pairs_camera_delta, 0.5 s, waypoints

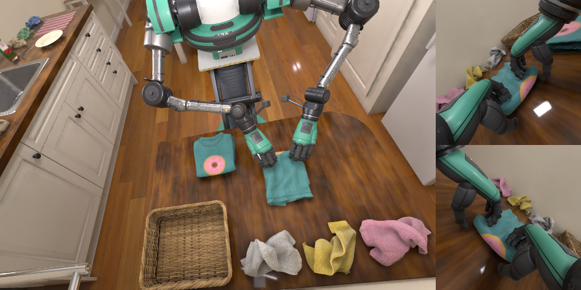R 198 47 839, 35 61 71, 38 60 -71, 47, tips 15 16 124, 21 77 126, 4 78 125, -13 77 122, -28 79 109. L 298 23 830, 5 65 76, 40 -71 58, 46, tips 15 -16 124, 21 -78 125, 4 -77 125, -12 -77 122, -27 -78 109. Base. Camera 1556, -20 -54 -82

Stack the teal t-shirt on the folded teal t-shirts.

R: position x=+3 y=+4 z=-2 rotation rx=-1.9 ry=+1.0 rz=+0.2 grip=-17 thumb thumb_x=+1 thumb_y=+16 thumb_z=-2 index index_x=+0 index_y=-11 index_z=-1 middle middle_x=+0 middle_y=-6 middle_z=-1 ring ring_x=+0 ring_y=-8 ring_z=+0 little little_x=+0 little_y=-8 little_z=+0 | L: position x=-2 y=+6 z=-2 rotation rx=-2.1 ry=+0.2 rz=+0.4 grip=-16 thumb thumb_x=+0 thumb_y=-11 thumb_z=+0 index index_x=+0 index_y=+9 index_z=+0 middle middle_x=+0 middle_y=+7 middle_z=+0 ring ring_x=+0 ring_y=+8 ring_z=+0 little little_x=+0 little_y=+7 little_z=+0 | base forward=+0 left=+0 turn_left=+0.0
